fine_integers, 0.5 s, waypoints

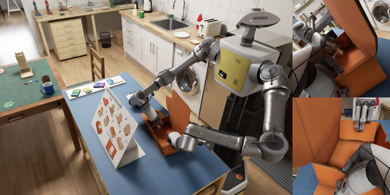R 516 -125 30, -57 7 -82, 18 98 -5, 0, tips 19 43 121, 20 57 122, 7 49 68, -11 47 60. L 572 105 58, -2 -20 -98, 12 97 -21, 20, tips 16 -35 133, 25 -71 135, 7 -71 135, -11 -44 67. Base. Camera 1075 748 992, -37 -72 -59, -89 46 -1
51622,-12529,3008,-2481,-25228,-149,0,1855,4326,12122,1998,5697,12211,733,4864,6769,-1084,4683,5975,57178,10509,5750,-1922,-31087,3229,2036,1610,-3490,13283,2526,-7149,13532,712,-7143,13477,-1079,-4376,6718,0,0,0

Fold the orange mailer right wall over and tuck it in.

51272,-12631,2268,-2563,-25239,-222,0,2148,6891,10829,2489,3380,10611,729,4867,6762,-1086,4680,5980,57266,10539,5732,-1923,-30996,3839,4,1645,-4785,12949,2456,-6157,13282,647,-6198,13235,-1079,-4477,6628,-17,28,3
